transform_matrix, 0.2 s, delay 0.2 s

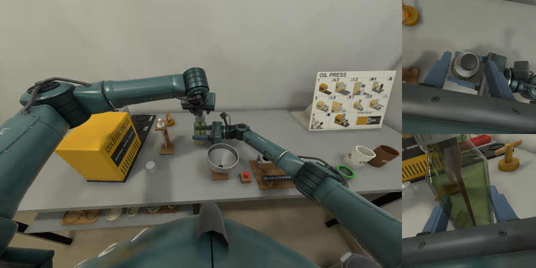R 585 53 61, 11 98 -17, 99 -11 0, 57. L 578 34 189, 62 -2 -79, -3 -100 0, 54. Base. Head 3 43. Camera 110 5 491, 73 4 -68, 6 -100 0
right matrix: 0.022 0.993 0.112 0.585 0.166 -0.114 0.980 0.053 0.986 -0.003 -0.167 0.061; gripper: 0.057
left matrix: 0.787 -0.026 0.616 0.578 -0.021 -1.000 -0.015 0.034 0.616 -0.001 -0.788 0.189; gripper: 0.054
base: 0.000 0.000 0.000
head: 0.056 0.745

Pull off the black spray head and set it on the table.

right matrix: 0.023 0.993 0.115 0.585 0.178 -0.117 0.977 0.052 0.984 -0.002 -0.179 0.051; gripper: 0.047
left matrix: 0.788 -0.025 0.615 0.580 -0.021 -1.000 -0.015 0.035 0.615 -0.001 -0.788 0.187
